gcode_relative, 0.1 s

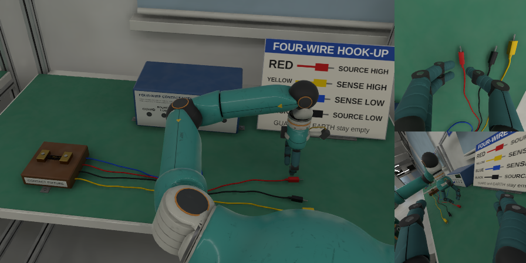R 457 -238 179, 41 91 -9, 84 -41 -37, 126, tips 0 -75 146, 12 74 147, -12 74 147. L 484 25 58, 2 -5 -100, -99 -10 -2, 20, tips 0 19 146, 12 -18 147, -12 -18 146. Base. Camera -344 114 768, 78 18 -60, 24 -97 2

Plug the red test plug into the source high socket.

T2 G91 G1 X-0.1 Y-0.2 Z-4.2 A0.2 B0.3 C-0.2 S20.5
